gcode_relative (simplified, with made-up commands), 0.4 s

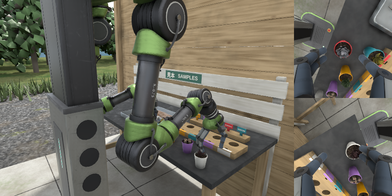R 383 -220 904, 0 0 -100, -92 39 0, 80, tips 0 -49 145, 12 48 147, -12 48 147. L 353 176 902, -1 0 -100, 94 34 -1, 79, tips 0 49 145, 12 -48 147, -12 -48 147. Base. Camera -288 -658 1320, 58 78 -25, 80 -60 -1

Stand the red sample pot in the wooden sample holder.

T1 G91 G1 X-1.1 Y-0.5 Z-29.2 A0.0 B0.0 C0.0 S80.3
T2 G91 G1 X-1.2 Y0.7 Z-28.5 A0.0 B0.0 C0.0 S80.1
